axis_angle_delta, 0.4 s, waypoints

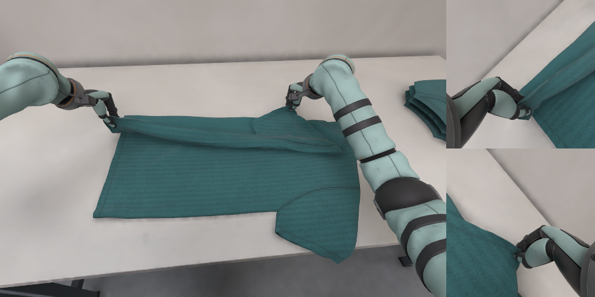R 694 -274 829, 0 1 -100, 100 6 0, 0, tips 12 39 102, 18 44 104, 3 45 103. L 627 235 869, -11 -16 -98, -98 18 8, 0, tips 13 -30 106, 19 -42 105, 4 -39 105. Base. Head -5 38. Camera 200 -8 1270, 62 -7 -78, -9 -100 2

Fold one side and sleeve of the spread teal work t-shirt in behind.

right position: 0.6 0.0 2.5; rotation: -0.72 0.28 -0.64 0.1; thumb: 0.4 2.0 -1.1; index: -0.2 -1.6 -0.8; middle: 0.1 -0.6 -0.3
left position: -0.1 0.0 0.0; rotation: -0.16 -0.91 -0.38 0.6; thumb: 0.4 -3.4 -1.7; index: -0.4 2.2 -1.2; middle: 0.0 1.0 -0.6
base: 0.1 0.0 0.0
head: 0.1 0.1
